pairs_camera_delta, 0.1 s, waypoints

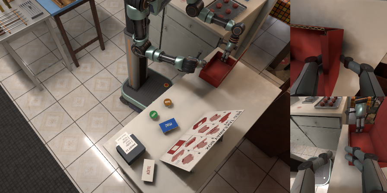R 335 -228 1325, 42 -27 87, 83 50 -25, 30, tips 0 -24 145, 12 23 146, -12 23 146. L 563 -257 1490, -13 73 67, 60 -48 64, 3, tips 0 9 141, 12 -11 144, -12 -12 144. Base. Camera 2024, 1 -49 -87

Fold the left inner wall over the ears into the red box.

R: position x=+0 y=+0 z=+0 rotation rx=+0.0 ry=-0.3 rz=-0.1 grip=-1 thumb thumb_x=+0 thumb_y=+1 thumb_z=+0 index index_x=+0 index_y=+1 index_z=+0 middle middle_x=+0 middle_y=+0 middle_z=+0 | L: position x=+0 y=-1 z=-2 rotation rx=-2.4 ry=-1.7 rz=+0.9 grip=-3 thumb thumb_x=+0 thumb_y=-21 thumb_z=-12 index index_x=+0 index_y=+21 index_z=-10 middle middle_x=+0 middle_y=+23 middle_z=-12 | base forward=+0 left=+1 turn_left=+0.0
